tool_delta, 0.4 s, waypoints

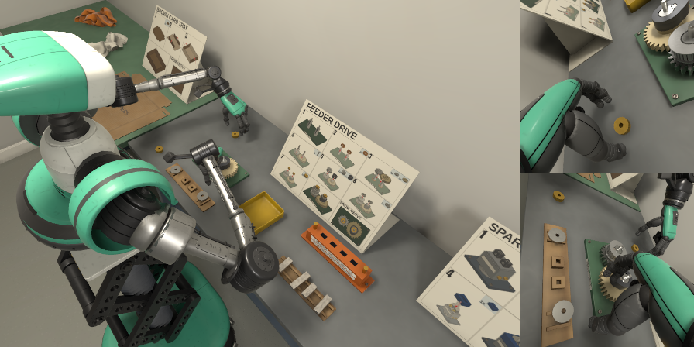R -176 840 755, 1 100 0, -11 0 99, 66, tips 15 6 124, 23 87 125, 7 87 125, -10 40 66, -22 39 59. L -103 888 1038, 1 100 0, -77 1 64, 68, tips 15 -5 124, 24 -88 126, 6 -88 126, -10 -40 66, -22 -39 59. Base. Camera 938, 0 75 67, 100 0 0

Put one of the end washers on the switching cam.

R527459525499501441501t500499500i500500500m500501500r500500500l500500500 L500500500500500500499i500501500m500501500r500500500l500500500 B500500500
